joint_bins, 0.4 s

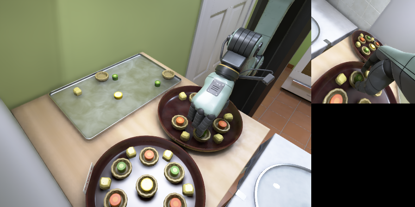R joints -5 8 123 -2 -92 3, 587 59 56, 3 1 -100, 100 3 3, 18, tips 20 29 149, 20 82 150, 8 52 88, -13 48 78. Torso joints 549. Base. Camera 969 167 511, -54 -44 -71, -68 73 7

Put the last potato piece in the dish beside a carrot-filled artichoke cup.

156 144 123 143 117 111 50 128 123 128 127 132 128 128 128 128 128 128 129 128 128 128 128
